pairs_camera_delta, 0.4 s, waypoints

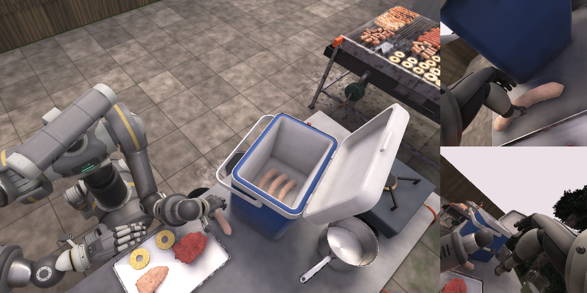R -242 247 724, 64 13 76, 62 -67 -41, 81, tips 13 -11 103, 18 89 104, 3 89 106, -10 90 102, -24 88 86. L -10 261 1028, 9 59 80, -71 61 -37, 45, tips 13 -11 105, 18 -69 105, 3 -69 105, -10 -69 102, -23 -71 91. Camera 1047, 3 -58 -81

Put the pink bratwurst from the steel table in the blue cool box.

R: position x=+0 y=+0 z=+0 thumb thumb_x=+0 thumb_y=+0 thumb_z=+0 index index_x=+0 index_y=+0 index_z=+0 middle middle_x=+0 middle_y=+0 middle_z=+0 ring ring_x=+0 ring_y=-1 ring_z=+0 | L: position x=+1 y=+21 z=+32 rotation rx=-0.9 ry=+0.1 rz=-0.1 grip=-9 thumb thumb_x=+0 thumb_y=-5 thumb_z=+0 index index_x=+0 index_y=+6 index_z=+0 middle middle_x=+0 middle_y=+6 middle_z=+0 ring ring_x=+0 ring_y=+6 ring_z=+0 little little_x=+0 little_y=+8 little_z=+0
